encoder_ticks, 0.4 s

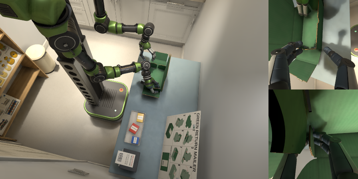R joints -34 5 73 -55 -86 -30, 543 -84 928, 61 -7 -79, 7 100 -4, 0, tips 0 -9 146, 12 6 146, -12 7 147. L joints 3 -11 109 21 -111 -18, 429 131 1009, 44 -49 -75, -85 5 -53, 58, tips 0 38 146, 12 -36 147, -12 -37 147. Torso joints 835. Base. Camera 476 -634 2105, -8 40 -91, 97 22 1
1661,2108,2880,1426,1074,1702,0,0,-9,146,12,6,146,-12,7,147,2083,1925,3290,2286,787,1845,58,0,38,146,12,-36,147,-12,-37,147,835,0,0,2048

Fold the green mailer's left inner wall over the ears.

1663,2111,2873,1428,1074,1701,0,0,-4,143,12,3,145,-12,4,145,2114,1934,3329,2179,793,1597,64,0,41,145,12,-40,147,-12,-40,147,835,0,0,2048
